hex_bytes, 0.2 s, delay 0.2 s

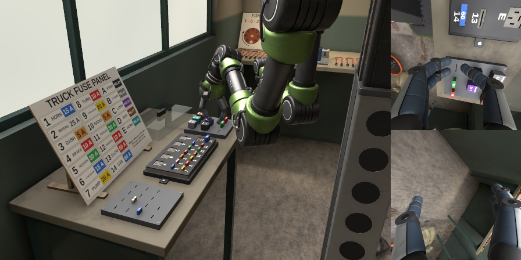R 282 571 1520, -12 78 61, -31 -61 73, 126, tips 0 -75 146, 12 74 147, -12 74 147. L 72 491 1191, 13 99 -5, -92 14 36, 17, tips 0 17 145, 12 -17 146, -12 -16 146. Base. Camera 572, 0 41 91, 100 0 0

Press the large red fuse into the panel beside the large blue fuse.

8008008008008008000008008008008008008008008008006067FB81A7D37FA805DB5800800800800800800800800800800800800
